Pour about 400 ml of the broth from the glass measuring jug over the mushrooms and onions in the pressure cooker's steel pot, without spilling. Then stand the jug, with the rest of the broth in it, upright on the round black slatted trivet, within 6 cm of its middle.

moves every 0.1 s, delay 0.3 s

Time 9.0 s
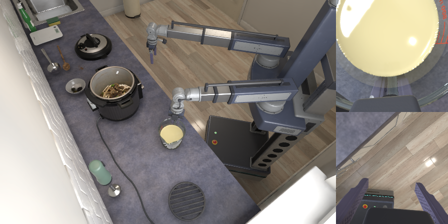C557 R474777541500600500520500598080e499714536 L510776398495598480403500524014e539714413

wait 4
R500498500 L501498501
R500495500e500496500 L501495501e500496501
R501490500e500491500 L501490501e499491501
R502484501e500486500 L501484500e499486501
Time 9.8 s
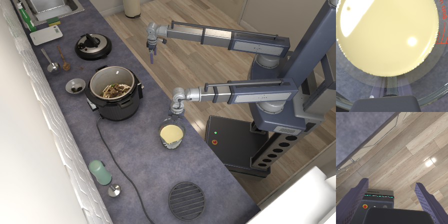C557 R475777541500600500520500598080e499714536 L510776398495598480403500524014e539714413

R502479501e500481500 L500478499e500481504
R501474501e500478500 L501473499e501478507
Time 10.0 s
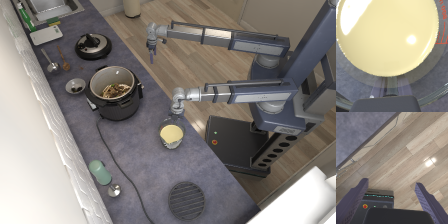C557 R474777541500600500520500598080e499714536 L510775398495598480403500524014e539714413

R501470501e500476500 L501464500495500501500e503476510
R501467500e500476500 L502461500495500501500e504476511
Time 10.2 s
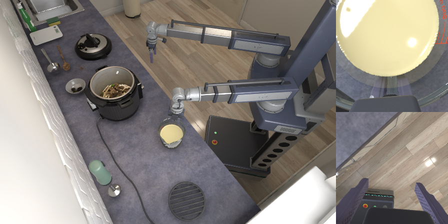C557 R474774541500600500520500598080e499711536 L510773398496598483403500524014e538711412

R502467500e500476500 L501462501496500501500e503476508
R501468500e500476500 L501464500e502476504
